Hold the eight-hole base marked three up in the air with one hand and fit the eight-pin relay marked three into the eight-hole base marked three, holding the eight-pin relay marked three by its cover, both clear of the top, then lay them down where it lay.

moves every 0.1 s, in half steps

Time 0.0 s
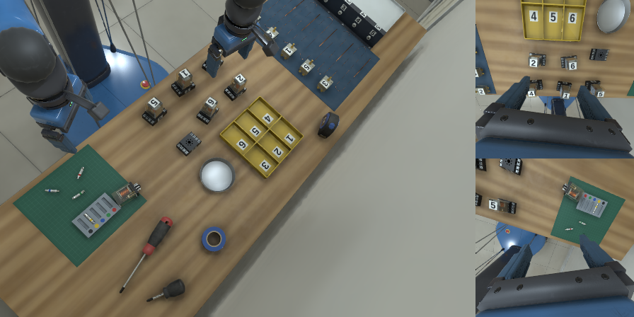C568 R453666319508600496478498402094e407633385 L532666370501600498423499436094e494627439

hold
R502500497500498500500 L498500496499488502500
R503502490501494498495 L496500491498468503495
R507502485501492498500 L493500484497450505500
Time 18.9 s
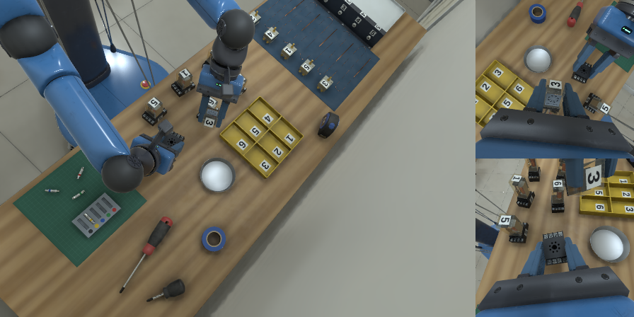C568 R503693327539571558588489454040e430643355 L523675336488585449404502527034e495644432

R553466544509498477500 L487430556450534498500
R554466542511498478500 L489430554450532493500
R553466544512498477500 L488436547452530490500
R553466544512498477500 L489446538455526489500
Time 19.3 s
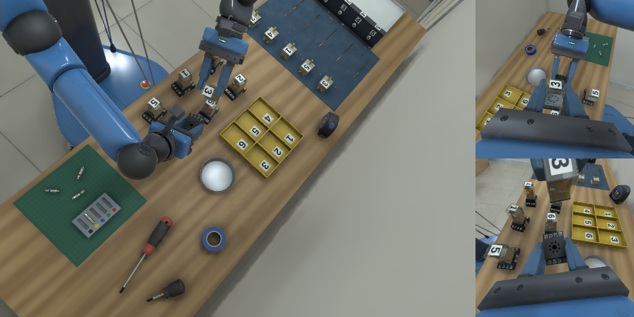C568 R515686337549559564586477454040e432644358 L520660347477563426413521545034e490650450

R549468539510500480500 L486474508467516492500
R542470535510500483500 L483506474483508494500
R531478526508500486500 L483522459492504498500
R523486516505500491500 L486522461
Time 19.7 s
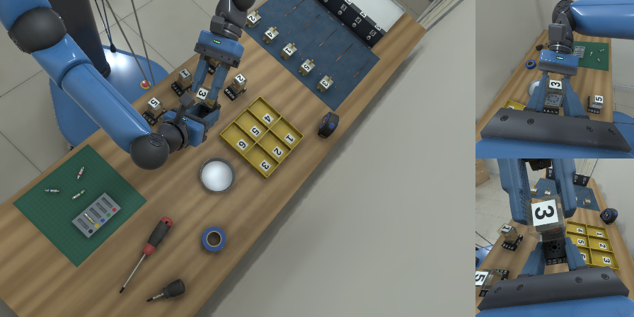C568 R523680344556549567583471453040e434644360 L517661342474554420417530547034e488651453

R511492509503500495500 L491514476
L498504492
hold
hold
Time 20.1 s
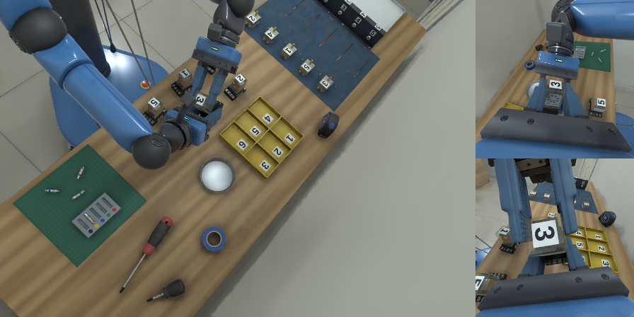C568 R524680344556547568583470452040e434644360 L516663340474554420417530547034e488651451

hold
hold
hold
L498504499497500498500
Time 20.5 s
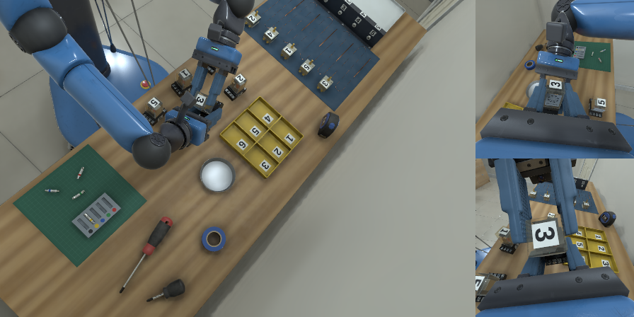C568 R524680344556547568583470452040e434644360 L516663340474554420417530547034e488651451

L500506500
L502510501497500498500
L505512503
L505512503
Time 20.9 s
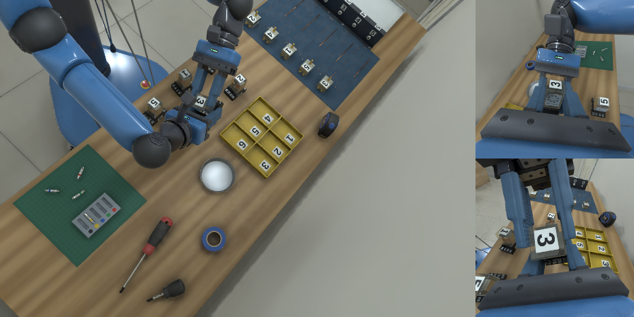C568 R524679344556547568583470453040e434644360 L517665340475552419417532546034e488651453

R500500500 L504508500
L504506500
L504508500
L503508502
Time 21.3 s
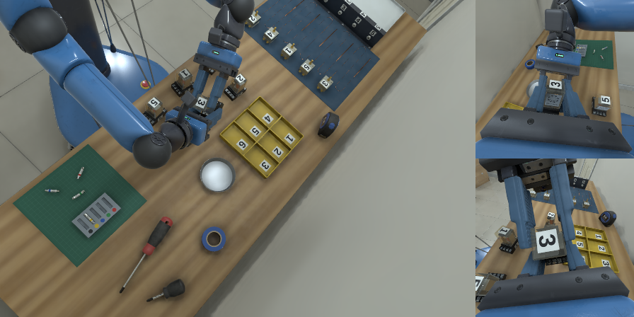C568 R524680344556548568583470453040e434644360 L517666340474552419417532547034e488651453

L503506502
L503506502501500498500
hold
hold
L502506504495502501500
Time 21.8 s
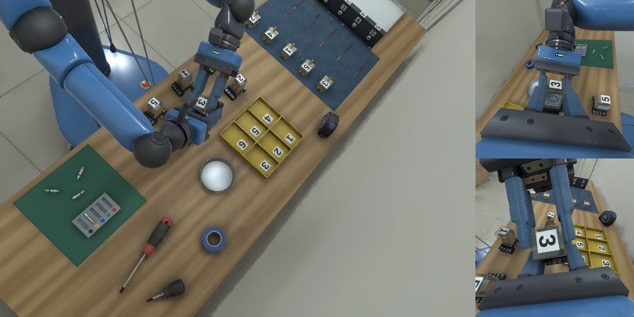C568 R525680345556548567583470453040e434644360 L517667340474553419418532547034e488651452

L504506505491502504500
L503508499504498498500
L501510494518492490500
L501506498505498496500
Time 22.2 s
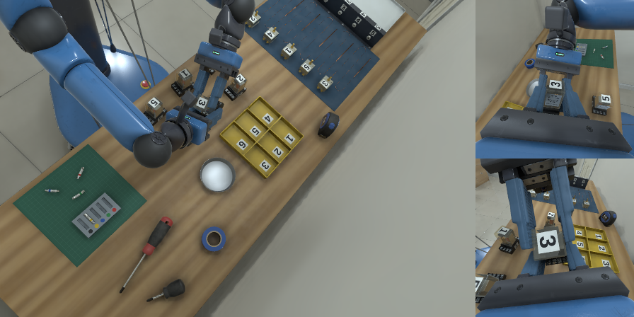C568 R525680345556548568583470453040e434644360 L517667340476555420418532547034e488651452

L505504508487504506500
L503506502497500501500
L500508496515494490500
L503506499504498498500
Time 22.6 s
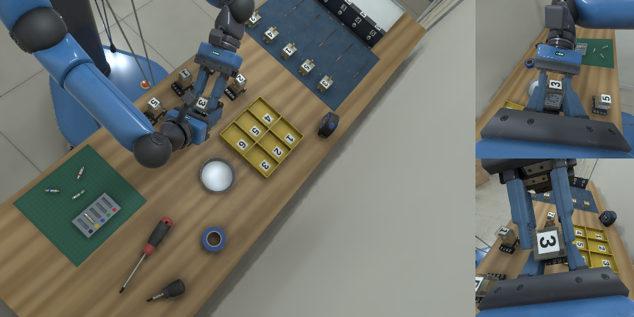C568 R525680345556548568583470453040e434644360 L518667340476555420418532547034e488651452

L505504508487504506500
L503506502498500499500
L500508496515494490500
L501506498504498498500
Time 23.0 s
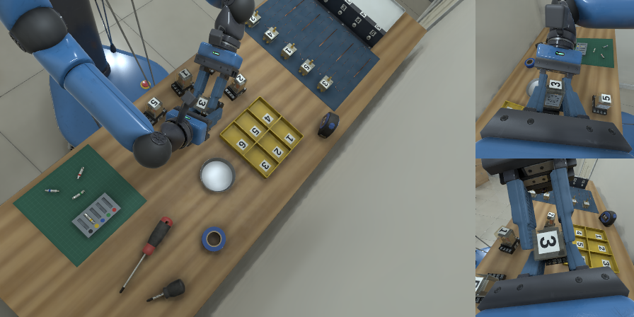C568 R525680345556548568583470452040e434644360 L518667340476555420418532547034e488651452

L505504508487504506500
L503506502497500501500
L500508496515494490500
L501506498505498496500
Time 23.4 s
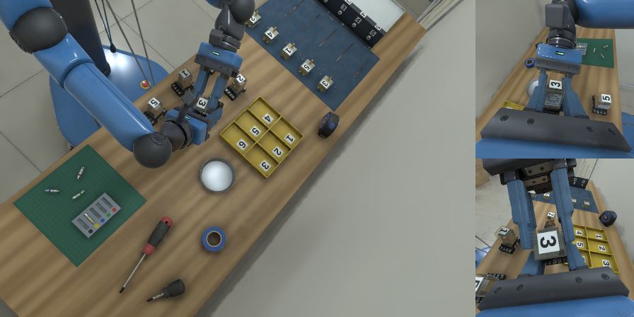C568 R525680345556548568583470453040e434644360 L518668340476555420418532547034e488651452

L505504508487504506500
L503506502497500501500
L500508496514494492500
L503506499504498498500
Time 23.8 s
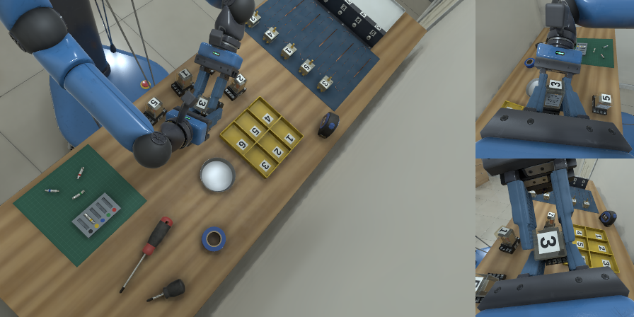C568 R525680345556548568583470453040e434644360 L518668340475555420418532547034e488651452

L506504506487504506500
L503506502498500499500
L500508496516494489500
L500508496510496492500
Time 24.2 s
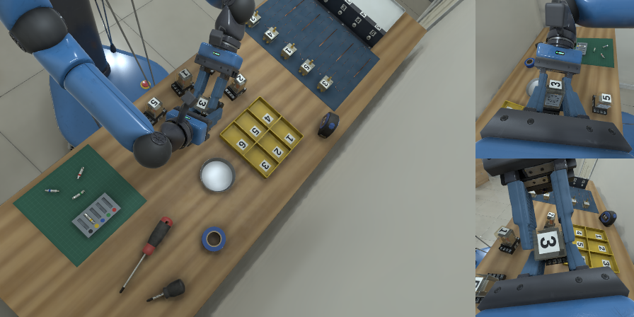C568 R525680345556548568583470452040e434644360 L518668340476555420418532547034e488651452

L503504502495500501500
hold
hold
L503504502
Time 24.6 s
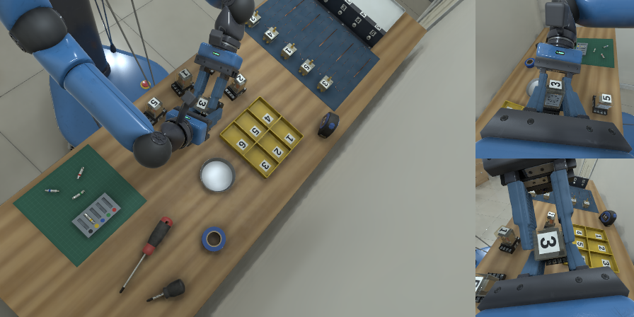C568 R525680345556548567583470453040e434644360 L518668340475553419417532547034e488651453

hold
L502504501498500499500
L502504504493502503500
L506504506491502504500
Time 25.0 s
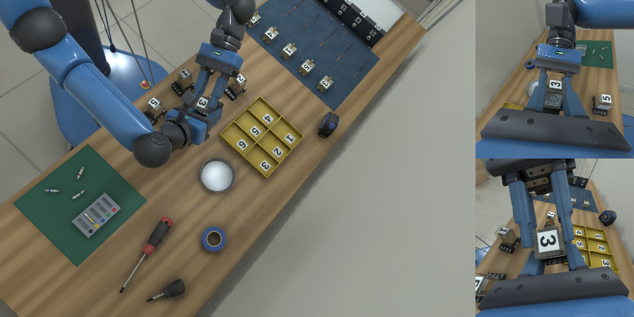C568 R525680344556548567583470453040e434644360 L518668341473550418418532547034e488651453

L503508499505498496500
L500510493518494490500
R497492498 L501508498504498498500
L505504508487504506500
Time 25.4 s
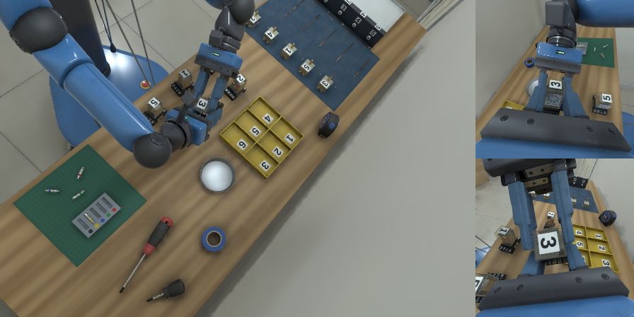C568 R525680344556548567583470453040e434644360 L518668340474552419418532547034e488651452

L504506505498500499500
L500508496515494490500
L503506499504498498500
L506504506487504506500
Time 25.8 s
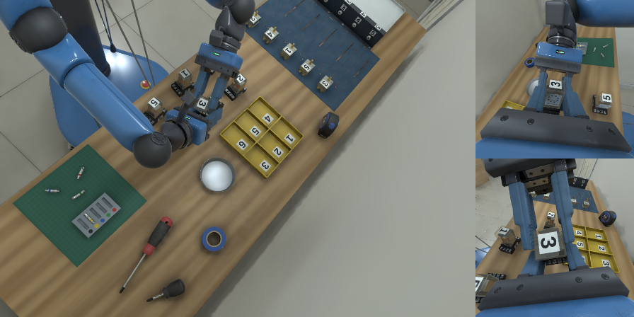C568 R525680344556548567583470453040e434644360 L518668341473552419418532547034e488651452

L503506502498500499500
L500510496515494490500
L502508501504498498500
L505504508487504506500
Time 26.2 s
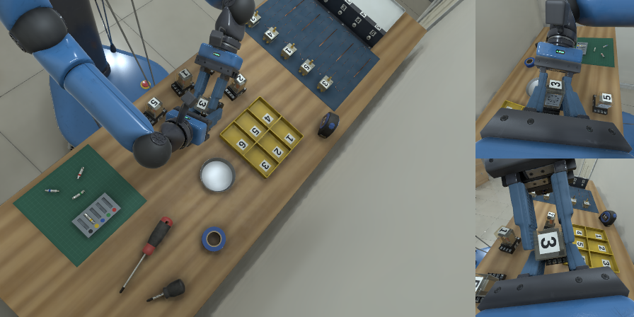C568 R525680345556548567583470453040e434644360 L518668341473552419418532547034e488651452

L503506502498500499500
L500508496515494490500
L503506499504498498500
L505504508487504506500
